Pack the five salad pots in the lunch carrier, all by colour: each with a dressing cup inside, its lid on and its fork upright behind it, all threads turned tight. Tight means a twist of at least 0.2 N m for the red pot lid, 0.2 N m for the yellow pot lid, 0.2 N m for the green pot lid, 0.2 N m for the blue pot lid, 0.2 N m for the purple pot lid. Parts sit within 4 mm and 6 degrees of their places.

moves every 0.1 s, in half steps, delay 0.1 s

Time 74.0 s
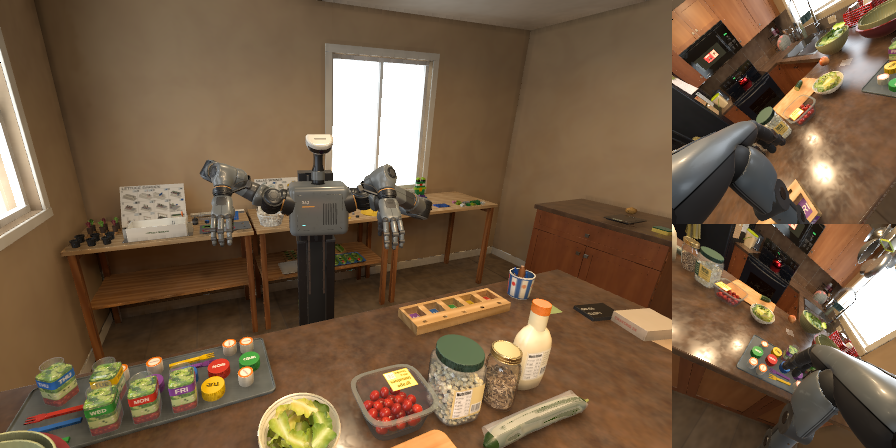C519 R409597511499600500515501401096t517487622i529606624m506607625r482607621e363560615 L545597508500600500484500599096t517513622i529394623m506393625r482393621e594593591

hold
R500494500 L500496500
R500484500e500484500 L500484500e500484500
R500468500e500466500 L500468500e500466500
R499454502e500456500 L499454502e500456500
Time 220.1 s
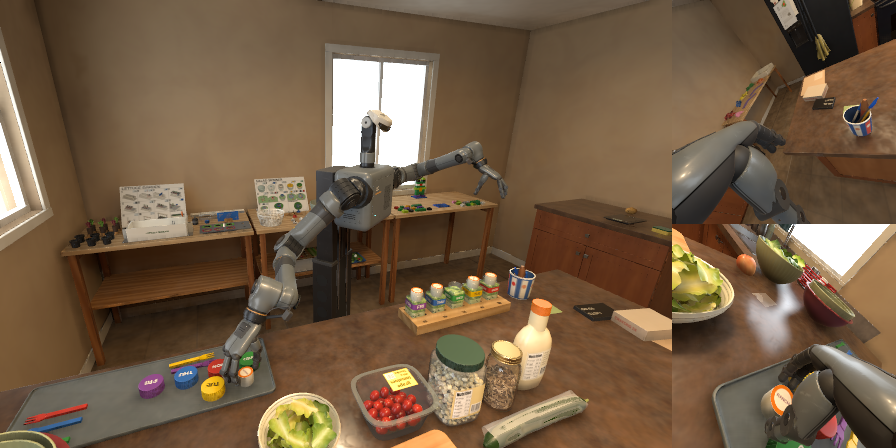C519 R441662427500600501439501421050t517514624i527580625m506580625r487540567e458618536 L683584623500600500414500550096t517513622i529394623m506393625r482393621e611572702

hold
Rt500505500i500495500m500495500
R500500500
Ri500495500m500495500
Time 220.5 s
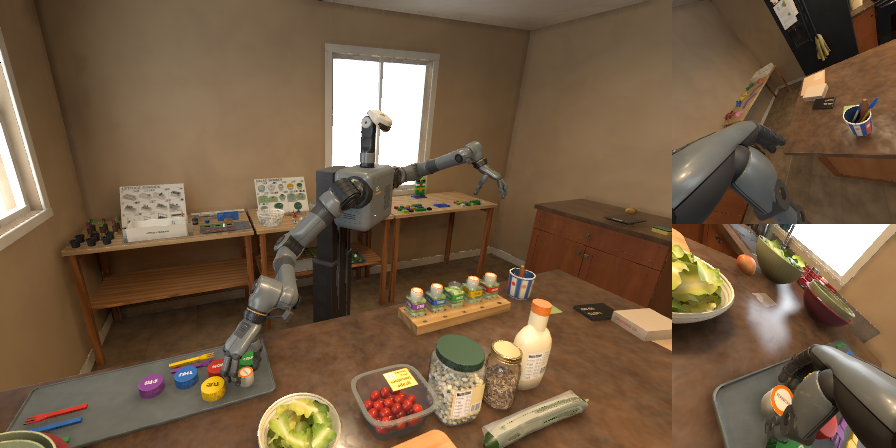C519 R441662427500600501439501421046t517515624i526578625m506578625r487540567e458618536 L683584623500600500414500550096t517513622i529394623m506393625r482393621e611572702

Rt500504500i499495500m500495500
Rt500504500i499495500m500495500
Rt500504500i499495500m500495500
Rt500499500i499494500m500498500
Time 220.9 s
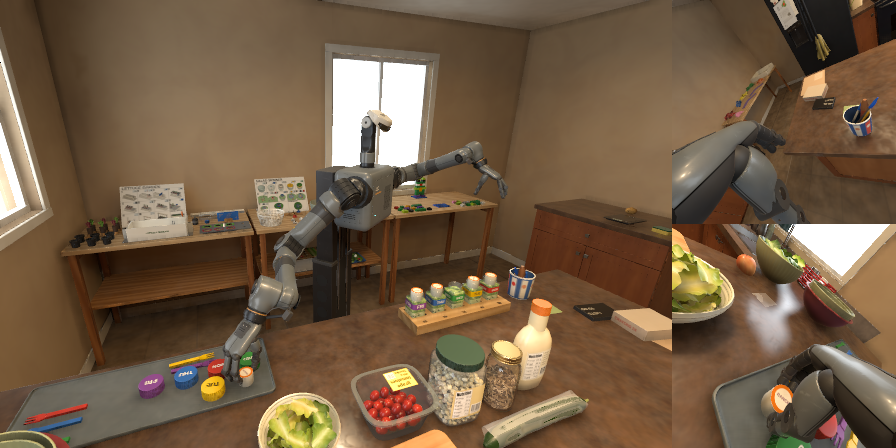C519 R441662427500600501439501421036t517520624i526572625m506572625r487540567e458618536 L683584623500600500414500550096t517513622i529394623m506393625r482393621e611572702

Rt500502500i500498500
Rt500507499i500498499m500498499r500500498
Rt501512498i500498499m500496499r500500497
R502484501t501508499m500497499
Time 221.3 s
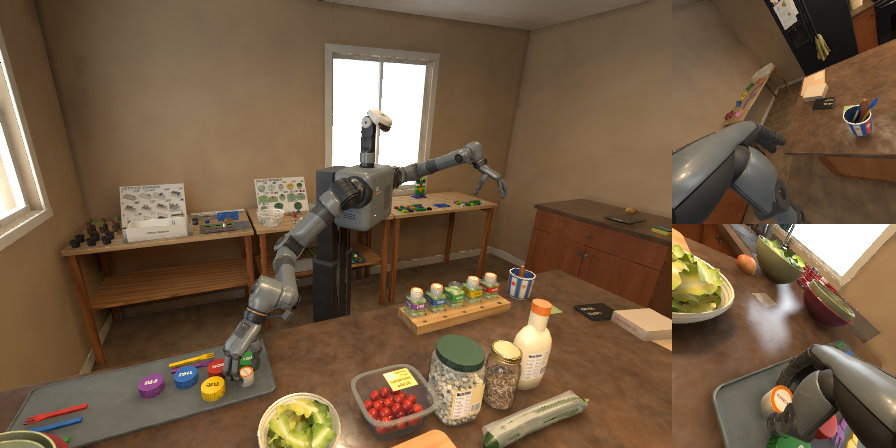C519 R441662427500600501439501421034t517520624i526571625m506571625r487540565e458618536 L683584623500600500414500550096t517513622i529394623m506393625r482393621e611572702

R508456501500498500500t501508499i500495499m500496499r500500497e486486503
R526436506500490500500m500495499r500500497e479480509
R553432513500480500500r500500497
R584438517500470500500r500500497
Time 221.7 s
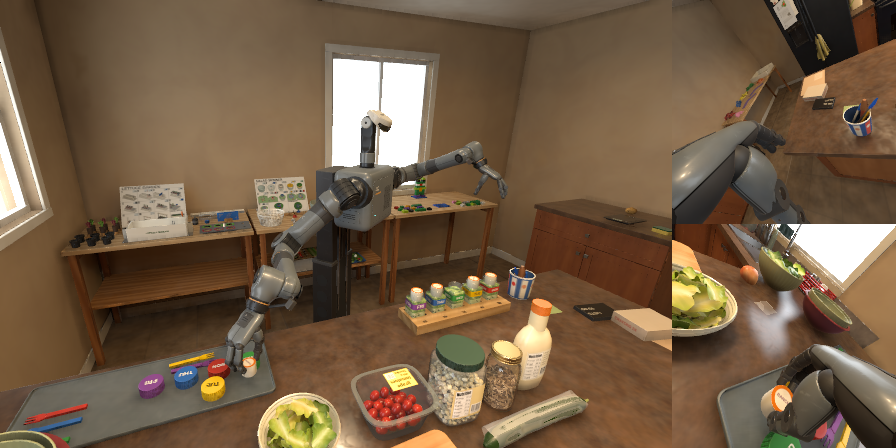C519 R445653427500600501443501418033t517521624i526570625m506571625r487540562e455616537 L683584623500600500414500550096t517513622i529394623m506393625r482393621e611572702

R608446520500464500500t500510498r500500497
R624454525500462500500t501511498i500495499m500495498
R629458527500460500500r500501498e495494507
R629462527501458498500i500494499r500501498e494492498
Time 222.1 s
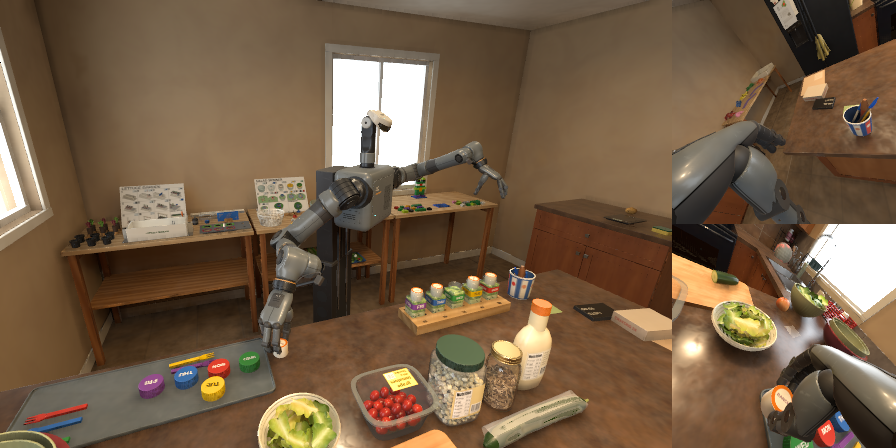C519 R468642433499600500466500406033t517521624i526570625m506570625r487540559e454615541 L683584623500600500414500550096t517513622i529394623m506393625r482393621e611572702

R631468528501456498500e496492490
R633474528501454498500
R634478527500452500500r500501499
R634482527500450500500
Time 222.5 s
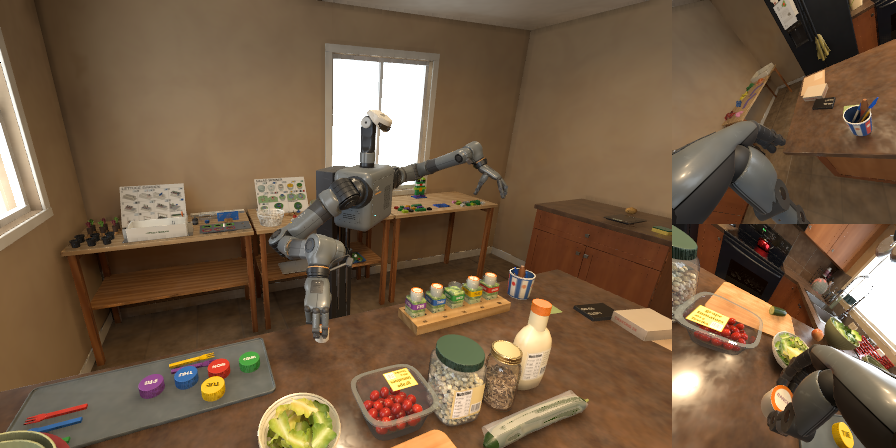C519 R500635440499600500503500400033t517521624i526570625m506570624r487541557e453613537 L683584623500600500414500550096t517513622i529394623m506393625r482393621e611572702

R636482527501446498500
R636484527501446498500
R634488527501446498500e513490436
R635490529501444498500
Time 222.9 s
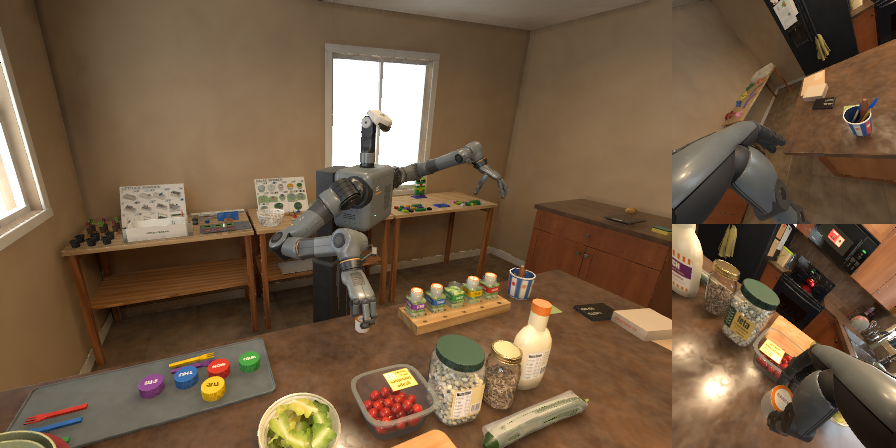C519 R525632446499600500536501407033t517521624i526570625m506570624r487542557e455613530 L683584623500600500414500550096t517513622i529394623m506393625r482393621e611572702

R633490533501444498500
R632490541499446497500
R629492550499448497500
R625492560500448500500
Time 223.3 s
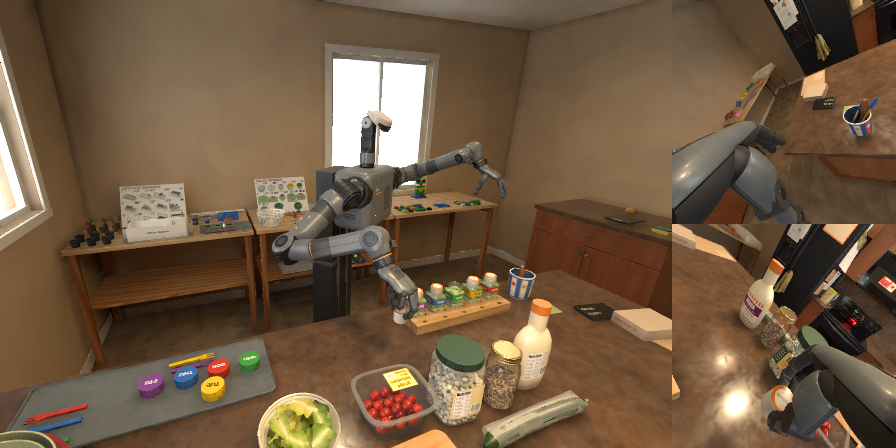C519 R556630456499600500573501432033t517521624i526570625m506570624r487542557e462610511 L683584623500600500414500550096t517513622i529394623m506393625r482393621e611572702

R620492566500450500500
R614492575501452498500
R609492581502454496500
R603492592501456498500
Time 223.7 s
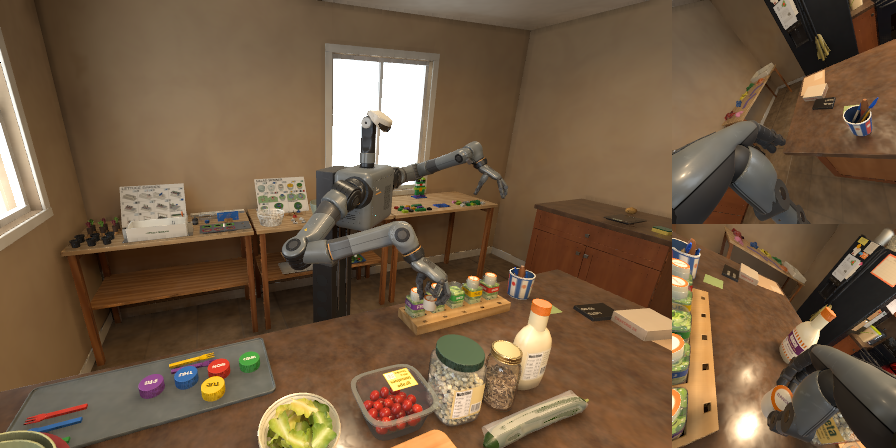C519 R580629472499600500592501462033t517521624i526570625m506570624r487542557e474607498 L683584623500600500414500550096t517513622i529394623m506393625r482393621e611572702

R598492598501460498500
R591492606501462498500
R585494610501464498500
R578500612501466498500
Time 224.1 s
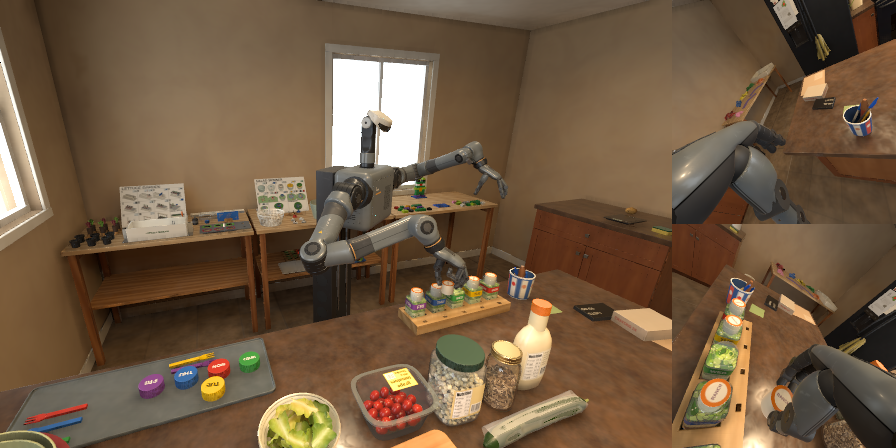C519 R597628491498600500599502486033t517521624i526570625m506570624r487542557e486607490 L683584623500600500414500550096t517513622i529394623m506393625r482393621e611572702

R571504607501470498500
R560512591501474498500
R544524566501480498500
R527526539501488498500
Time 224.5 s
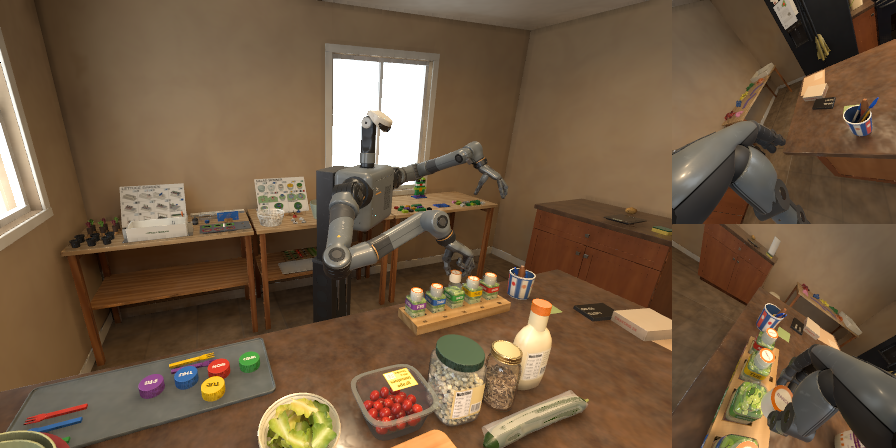C519 R610630512499600499600502507033t517521624i526570625m506570624r487542557e503609487 L683584623500600500414500550096t517513622i529394623m506393625r482393621e611572702

R510514517
hold
hold
hold
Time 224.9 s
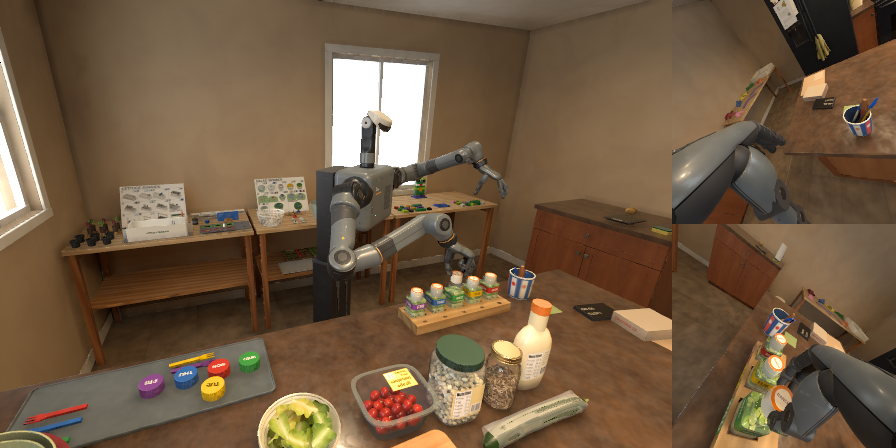C519 R612633516499600499599501511033t517521624i526570625m506570624r487542557e507611487 L683584623500600500414500550096t517513622i529394623m506393625r482393621e611572702

R502508501
R501518503t500511498i500495499r500501500
R501524503
R499524502
